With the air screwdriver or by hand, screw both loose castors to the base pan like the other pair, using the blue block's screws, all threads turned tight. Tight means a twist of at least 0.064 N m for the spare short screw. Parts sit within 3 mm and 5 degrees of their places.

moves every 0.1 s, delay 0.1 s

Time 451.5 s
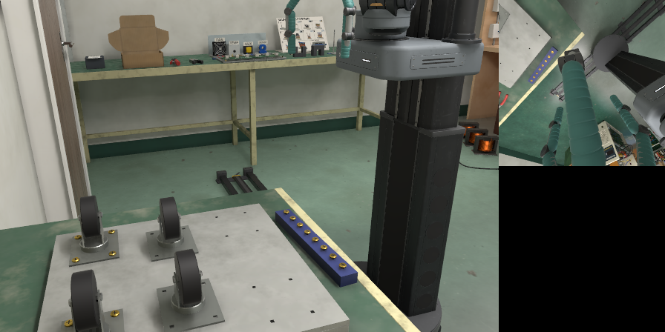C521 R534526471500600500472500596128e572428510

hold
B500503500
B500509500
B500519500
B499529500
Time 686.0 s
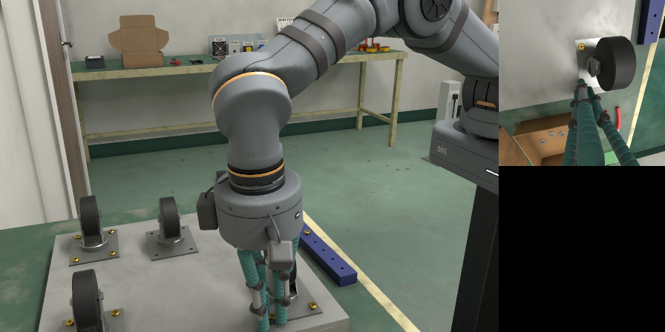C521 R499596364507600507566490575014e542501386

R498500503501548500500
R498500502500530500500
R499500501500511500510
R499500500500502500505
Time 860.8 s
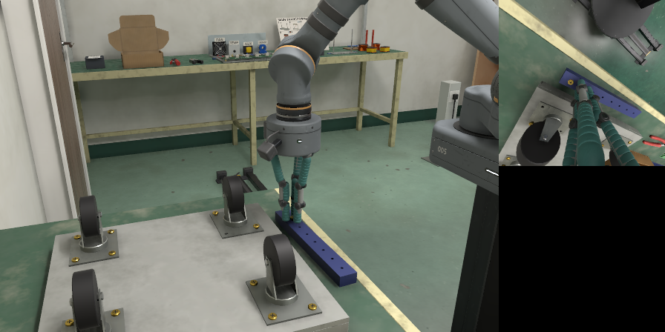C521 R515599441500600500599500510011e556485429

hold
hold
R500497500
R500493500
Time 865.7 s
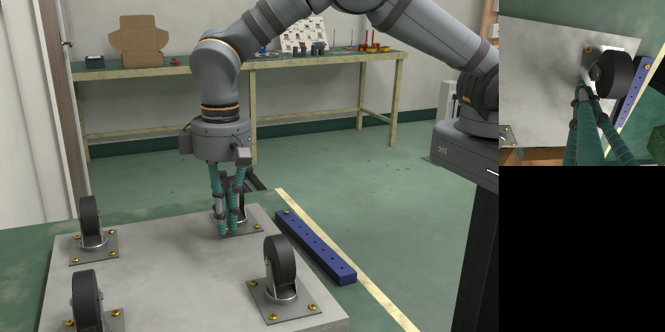C521 R483595423500600500538500592010e535494421

hold
R501499501
R500500501
R500502500
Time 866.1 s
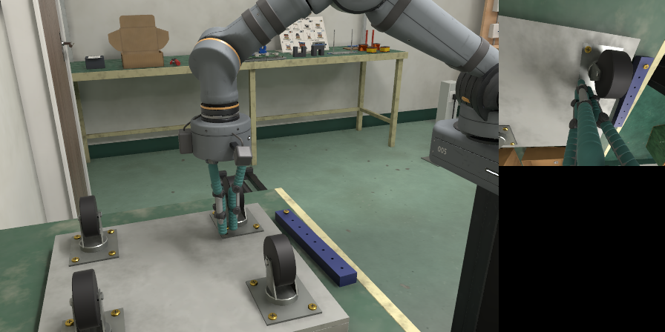C521 R483594424500600500538500592011e535494421

hold
R500502500
hold
hold
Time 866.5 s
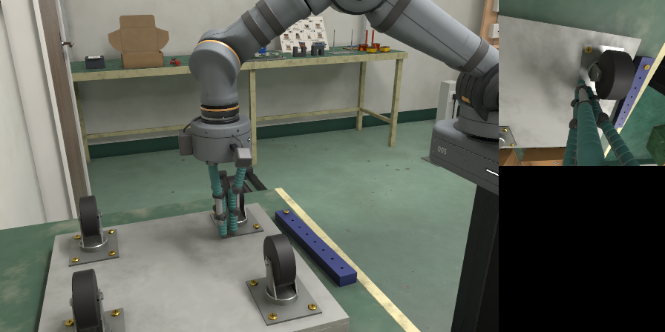C521 R483595424500600500538500592011e535494421

hold
R500502500
hold
R500502500
R500502500
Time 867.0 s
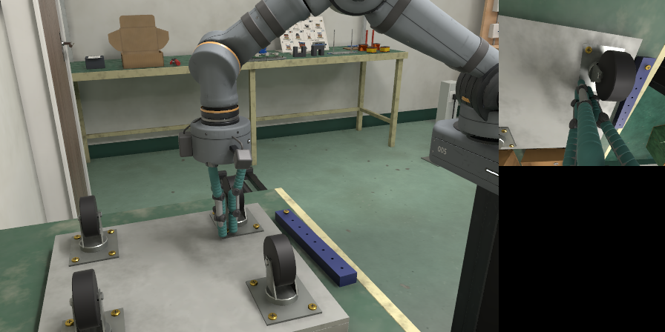C521 R483596424500600500538500592011e535494421

hold
hold
R500501500500500500510
R500501500500500500505
hold
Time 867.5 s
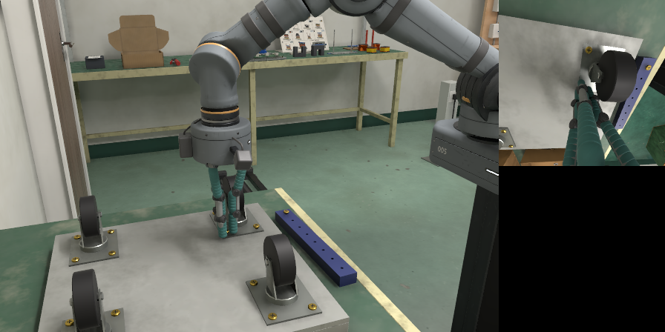C521 R483596424500600500538500592011e535494421

hold
R499499500
R500496500
R500487500
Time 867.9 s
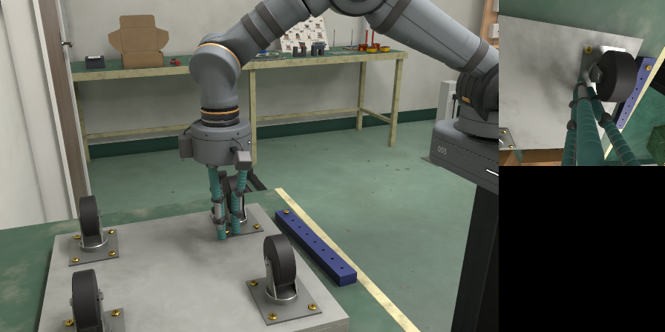C521 R483596424500600500538500592021e535495421

R500475500
R500465500500500500504
R501459501500499500500
R507457507500497500500
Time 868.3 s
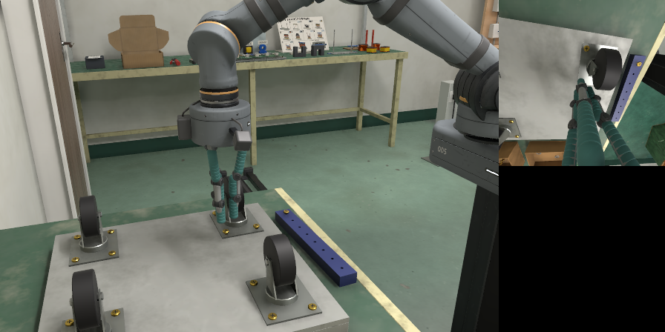C521 R483586424500600500538500592017e538489421

R517458514500492499500
R529466524500488499500
R538478532500484499500
R544493536500481499500e534482511
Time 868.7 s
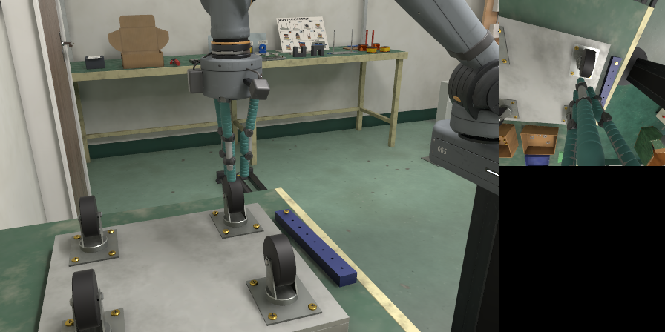C521 R488570428499600500530500595020e547479424

R544507537500480499500
R538520532501483499500
R528532524501488499500
R517539514500492499500
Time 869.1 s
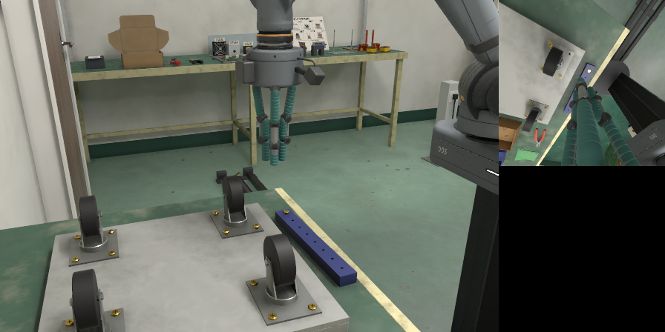C521 R508570445499600500501500600020e560472429

R508540506
R503537502
R501531500
R500522500
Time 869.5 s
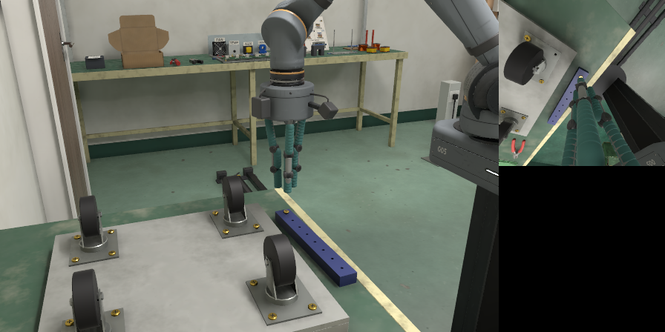C521 R513587449500600499494501600020e556476433

R500513500501500500500
R500506500
R500502500
R500501500
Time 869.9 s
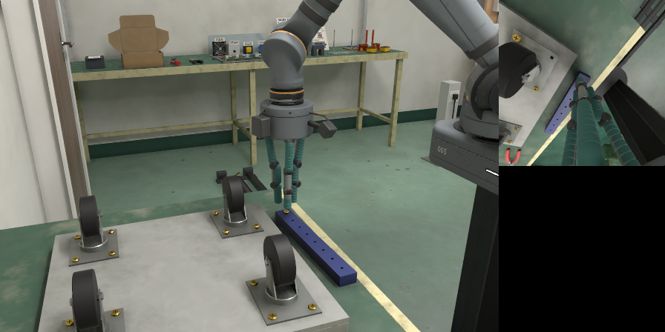C521 R513594448500600500494500600020e553480433

hold
hold
hold
R500504500500499500500
R500508500500498500500
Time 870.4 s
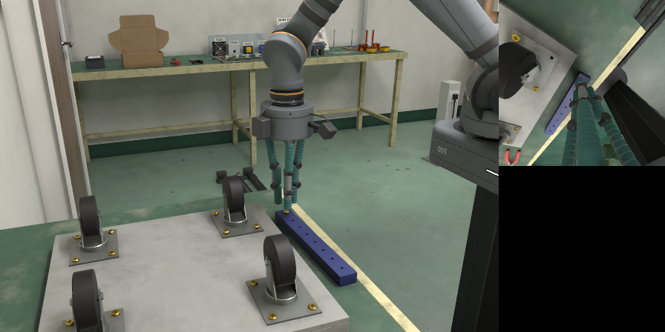C521 R513594448500600500494500600020e553480433

R500510499500497500500
R500509499
R500507500
R500504500
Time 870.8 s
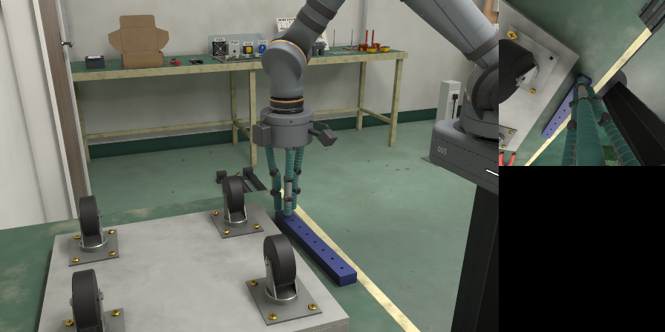C521 R513598448500600500490500600020e551482434

hold
hold
R500500500500499500480
hold
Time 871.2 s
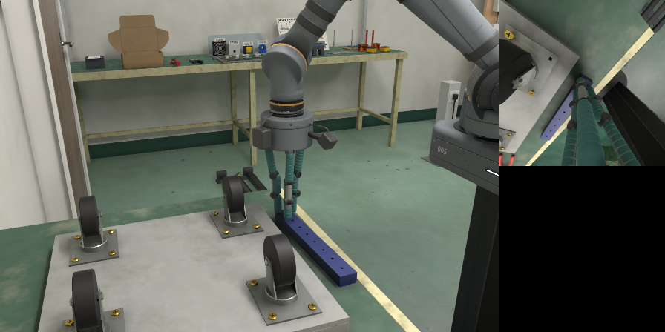C521 R513599448500600500490500600020e550482434

R500500500500500500500
hold
hold
hold
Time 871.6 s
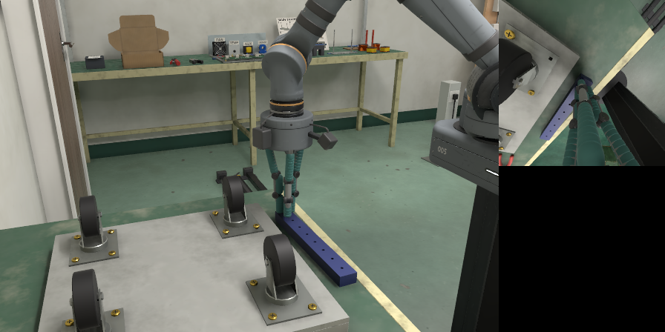C521 R513599448500600500490500599011e550482434

hold
hold
R500497500
R500493500
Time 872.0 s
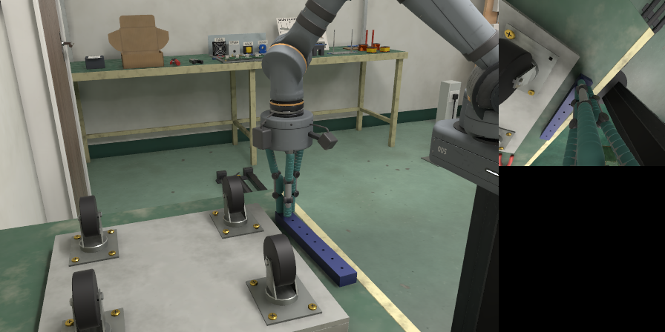C521 R513599448500600500490500599011e550482434

R499486500
R496482500
R487485499499501501500
R477490499498502502500
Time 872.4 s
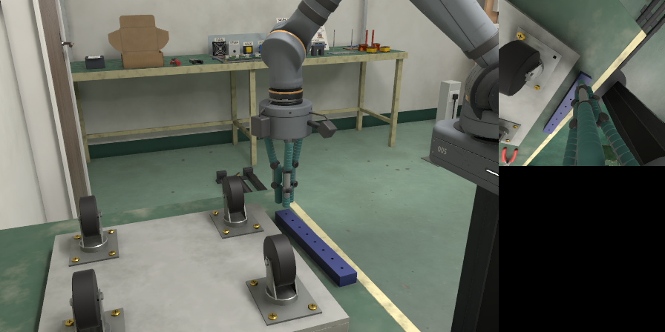C521 R511593448500600500490500600011e552479433

R466494498497503503500
R460496498497503504500e483512504
R465499498497502504500
R475501498498502504500
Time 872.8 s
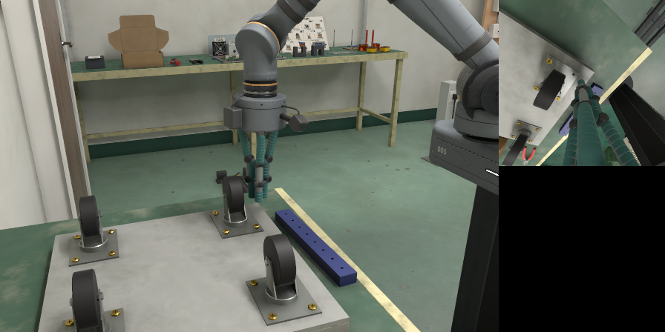C521 R496590447496600496494503600011e547482434

R486502499
R494503500
hold
R500501500499500500500
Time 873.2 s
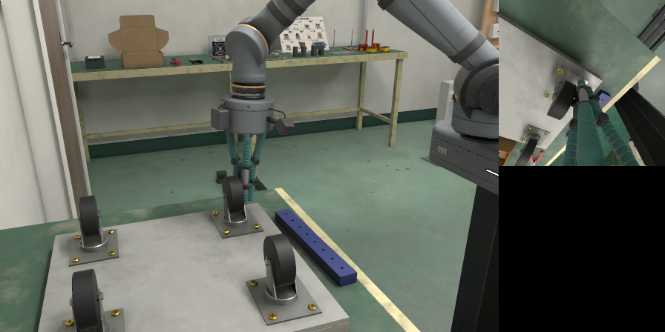C521 R491591447493600495496504600011e543485435

hold
R500500500500500500500
hold
hold
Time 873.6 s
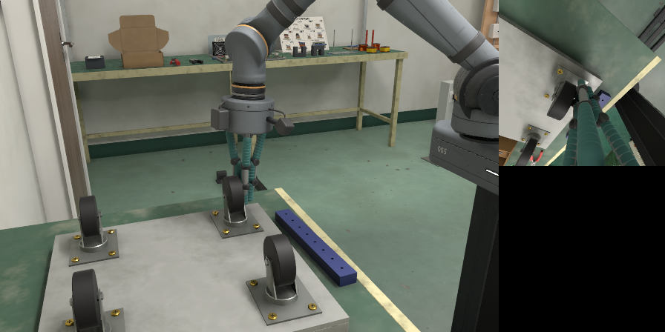C521 R491591447493600495496505600011e543485436

hold
R501503501
R501506501
R501507500
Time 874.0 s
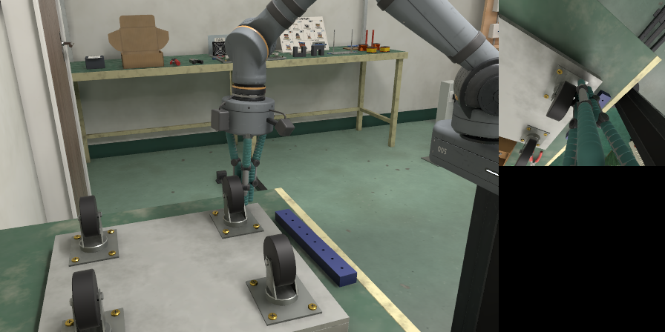C521 R491592447493600495496505600011e543485436

R500506500
R500504500
R500504500
R500504500
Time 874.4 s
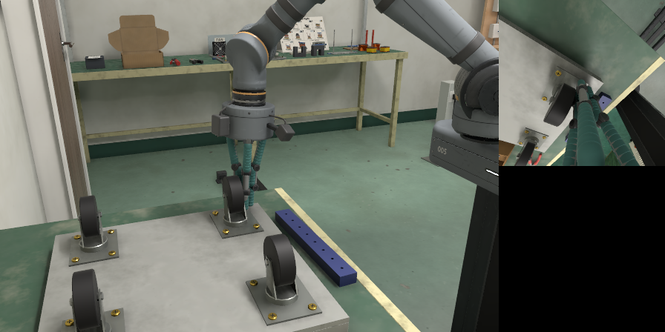C521 R491594447493600495495505600011e542486436

R499503500
R499503500
hold
hold
R500501500
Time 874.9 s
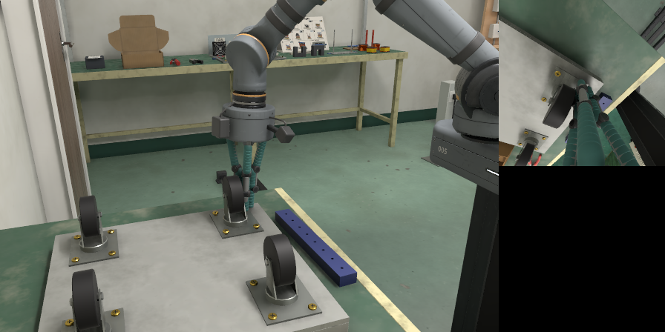C521 R491595447493600495496505600010e542487436

R500500500
R500499500
R499499500
hold
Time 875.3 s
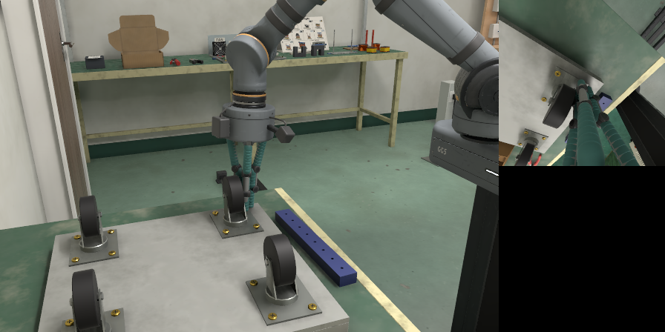C521 R491595447493600495496505600010e542487436

hold
R500501500
R500502500
R500503500
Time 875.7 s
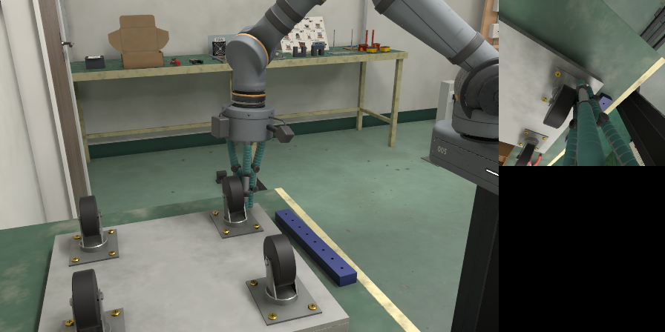C521 R491595447493600495496505600010e542487436

hold
R500501500
hold
hold
R500501500500500500510
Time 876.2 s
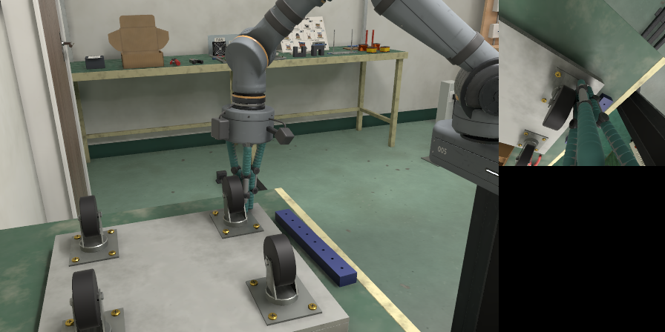C521 R491596447493600495496505600011e541487436

R500501500500500500505
R500500500
hold
R500498500
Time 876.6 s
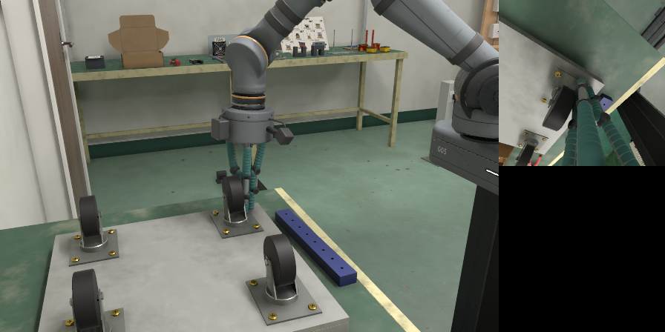C521 R491596447493600495496505600016e541487436

R500495500
R501488501500504500500
R502477501500511500500
R503472501499523499504
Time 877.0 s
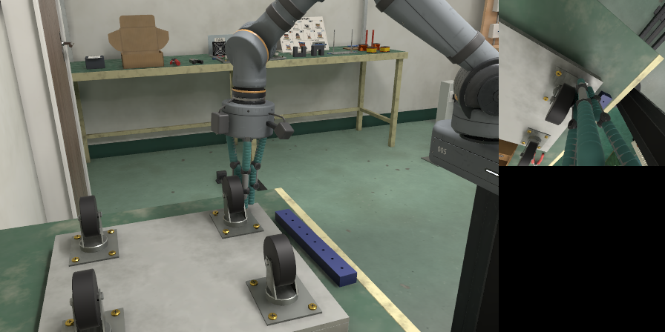C521 R491592447493600495500505600016e542486436

R504473501498536499500
R503481500497545499500
R503491499496549499500
R502497500496550500500
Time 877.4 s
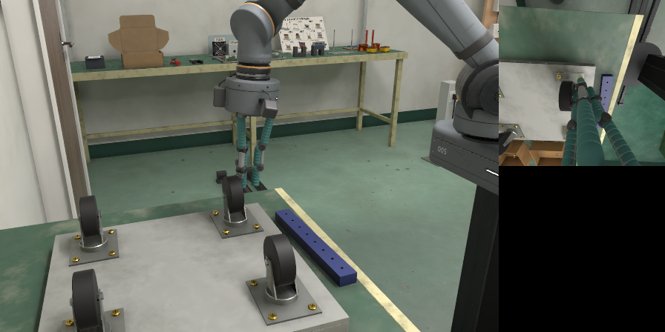C521 R493582448491600496546508589020e548480434

R502499500496550500500
R503500500496551500500
R503501499496551500500e506504495
R502500499495551500500
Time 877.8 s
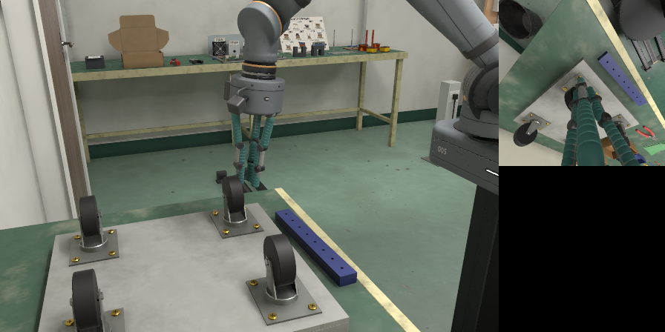C521 R494582448488599497597512522020e551480433

R502500499495551500500
R501504500495551501500
R500510500494550501500
R500516499494544501500
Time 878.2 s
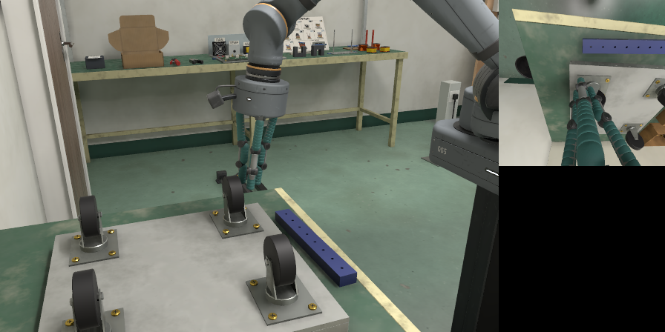C521 R495582447486599499589512456020e554481431

R499521499496535501500
R498519499498524501500
R498512500499512500500
R499506500499504500500
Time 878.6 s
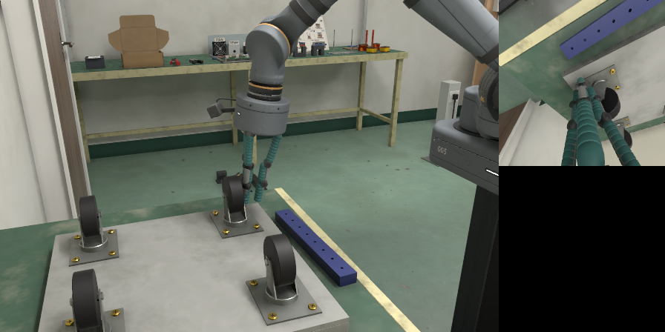C521 R494591447484599500551508415020e552484431

R500503500
hold
hold
hold
hold
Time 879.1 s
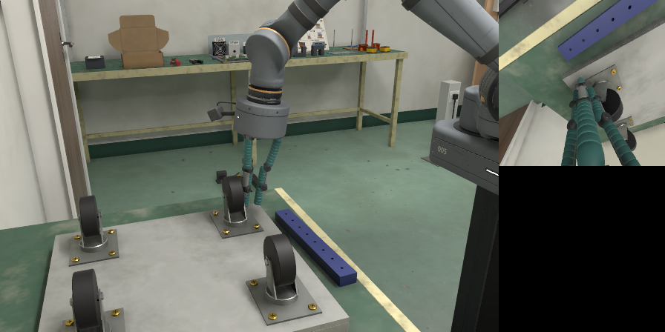C521 R494592447484599500550508414020e551485432

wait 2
R499503502500484500500
R498506504500469500500
R497507504500464500500
R498506503500464500500e492508510
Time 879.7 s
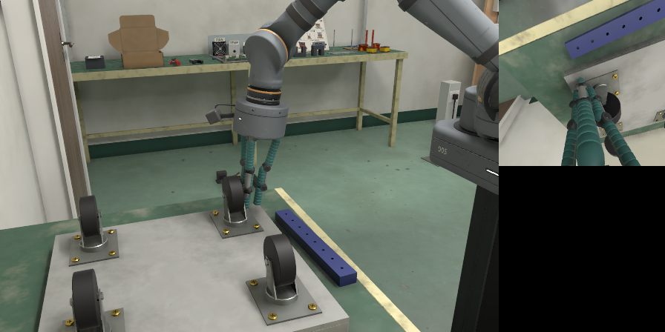C521 R494593448485599497569508428020e550486434

R498505502500463500500e492508509
R498504502499463500500e490508510
R497503502499463500500e488505510
R497503502499466501500
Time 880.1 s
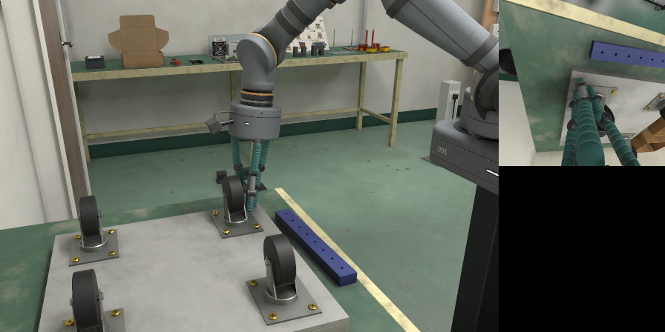C521 R493595449489599489596508475020e545489438

R498501501500479501500
R499501500500494500480
R500501500
R500500500500501500500
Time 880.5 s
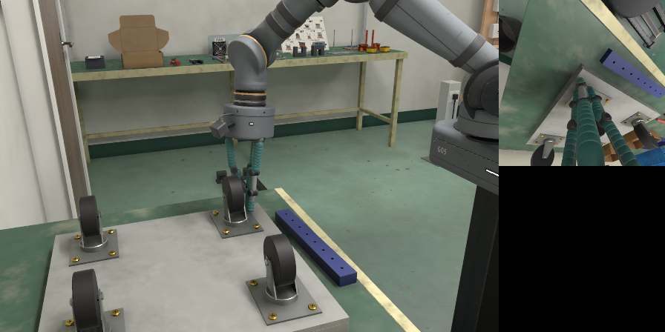C521 R492596449493599486599508507020e542490440

R500500501500502501500
hold
R500500501500502500500
R500500501500505500500
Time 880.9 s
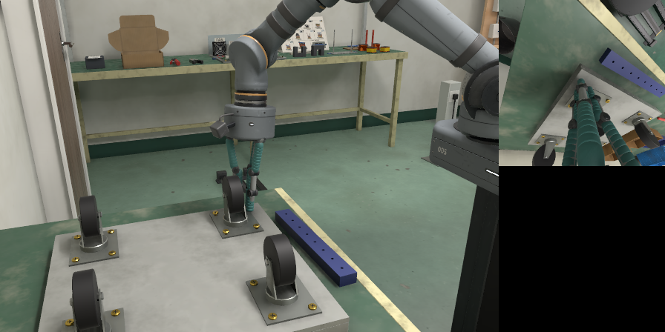C521 R492596449493599486600508505015e542490440

R501500500501521500500
R502500499501539500500
R502500498501547500500
R502500498500547499500
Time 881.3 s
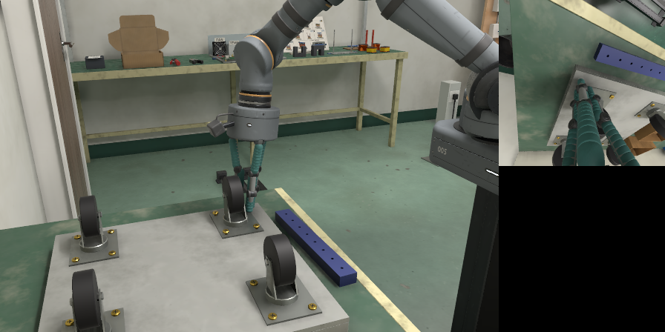C521 R493596449488599489596508474014e545489438

R501500497500547499500
R501500497500544500500
R500500498499528500500
R500500500499508500510
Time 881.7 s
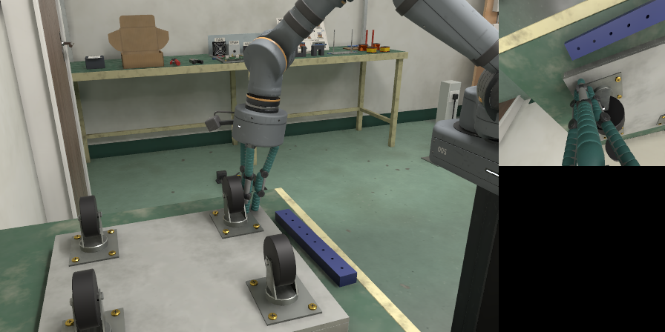C521 R493596447484599499558509419014e549487432

R500500502499485500505e501503504
R500499504500466500500
R500500503500454500500
R497500503499449500500
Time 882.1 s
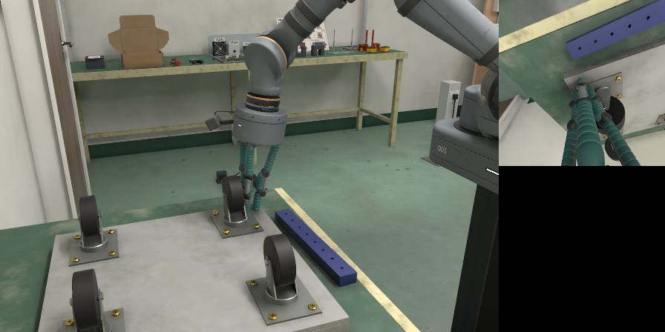C521 R493596448484599497565508424020e549488434

R496500503499448500500
R496500503500451500500
R498501502500470500500
R499501500500490500480
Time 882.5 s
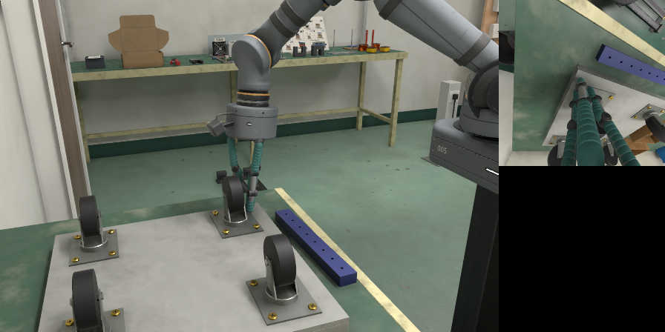C521 R492596449492599487600508498020e543490440

hold
R500500500500502501500
hold
R500500501500502500500
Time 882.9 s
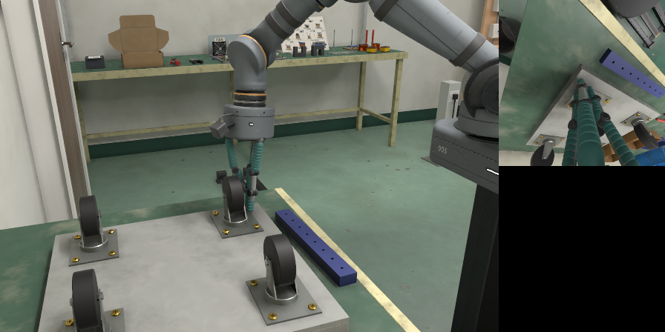C521 R492596449493599486600508506015e542490440

R500500501500502500500
R500500501500505500500
R501500500500521500500
R502500499501539500500
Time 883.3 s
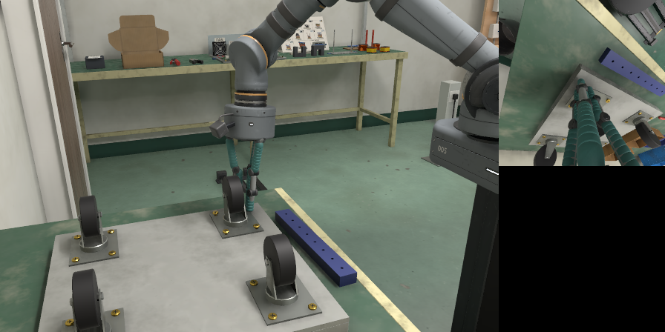C521 R492596449493599486600508502014e542490440

R502500498501547500500
R502500497500547500500
R501500497500547499500e510499486
R501500497500545499500
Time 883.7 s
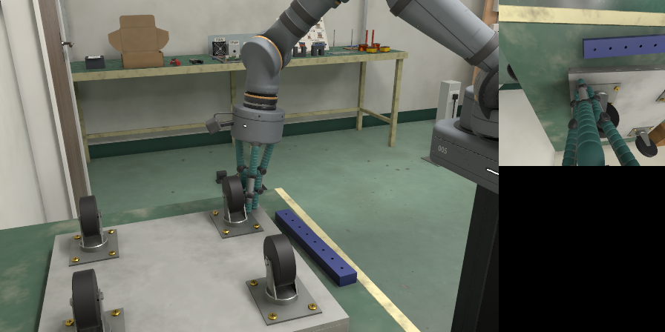C521 R493596448485599494581509443014e548488435

R500500498499528500500
R500500500499510500510
R500500501499502500505
hold
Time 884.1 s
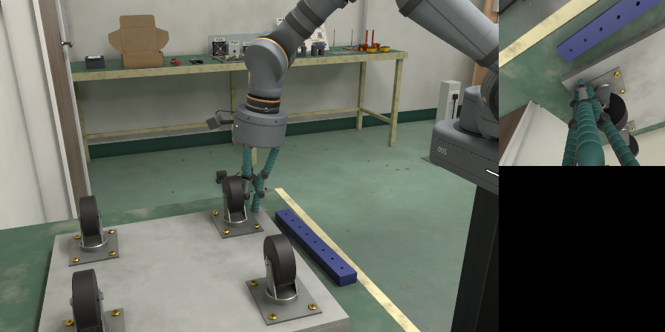C521 R493596447484599500551508414015e550488432

R500500500500500500500
hold
hold
R501500501500479500500
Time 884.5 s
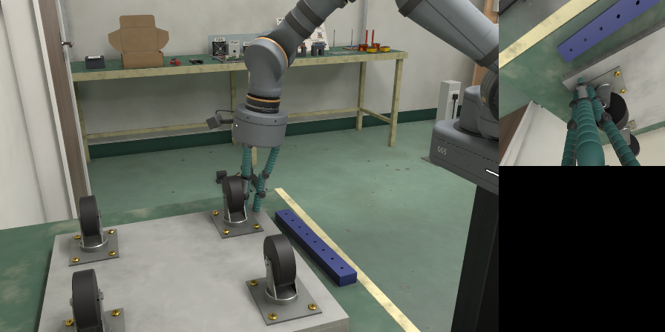C521 R493596447484599500550508414019e550488432

R501500503500459500500
R499500504499452500500
R497500504499451500500
R496500503500450500500
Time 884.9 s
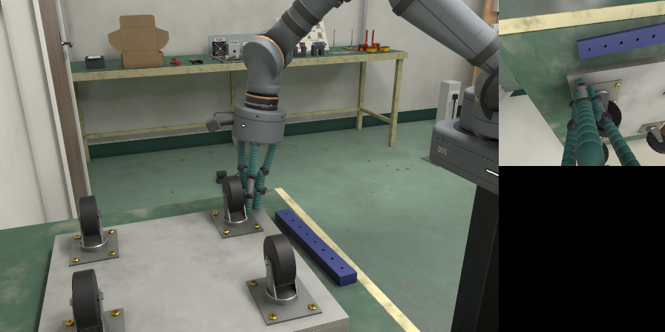C521 R493596448486599493585508447020e547488436

R496500502500454500500
R498500501499472500500e492507506
R500501500499491500480
hold
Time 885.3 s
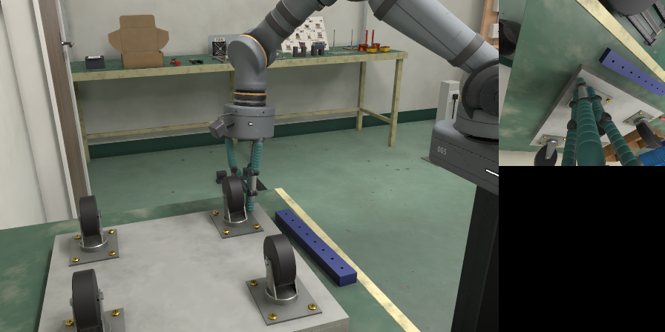C521 R492596449494599486600507506020e542490440

R500500500500501501500
R499500500500502501500
R500501500500502500500
hold
